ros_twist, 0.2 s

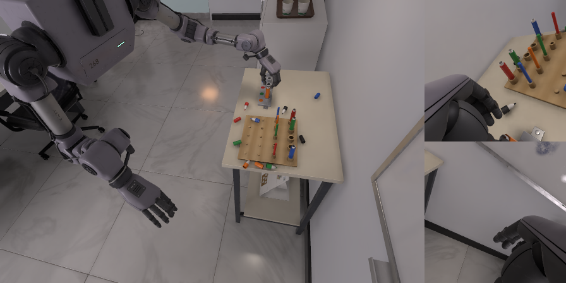R 380 -280 208, 0 0 -100, 100 0 0, 96, tips 15 -12 123, 26 105 124, 5 106 125, -16 106 122, -40 102 103. L 474 502 128, 2 -2 -100, -97 25 -2, 28, tips 16 -25 124, 22 -69 125, 5 -68 125, -12 -42 60, -27 -38 55. Base. Camera 726 -431 849, -36 52 -77, 88 46 -10

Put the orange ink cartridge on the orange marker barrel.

right_twist: {linear: {x: 0.000, y: 0.000, z: 0.000}, angular: {x: 0.00, y: 0.00, z: 0.00}}
right_gripper: {position: 0.096}
right_thumb: {thumb_x: 0.000, thumb_y: 0.000, thumb_z: 0.000}
right_index: {index_x: 0.000, index_y: 0.000, index_z: 0.000}
right_middle: {middle_x: 0.000, middle_y: 0.000, middle_z: 0.000}
right_ring: {ring_x: 0.000, ring_y: 0.000, ring_z: 0.000}
right_little: {little_x: 0.000, little_y: 0.000, little_z: 0.000}
left_twist: {linear: {x: 0.111, y: -0.183, z: 0.032}, angular: {x: 0.01, y: 0.00, z: -0.57}}
left_gripper: {position: 0.029}
left_thumb: {thumb_x: 0.000, thumb_y: 0.000, thumb_z: 0.000}
left_index: {index_x: 0.000, index_y: 0.000, index_z: 0.000}
left_middle: {middle_x: 0.000, middle_y: 0.000, middle_z: 0.000}
left_ring: {ring_x: 0.001, ring_y: 0.005, ring_z: 0.017}
left_little: {little_x: -0.004, little_y: 0.005, little_z: 0.008}
cmd_vel: {linear: {x: 0.000, y: 0.000}, angular: {z: 0.00}}
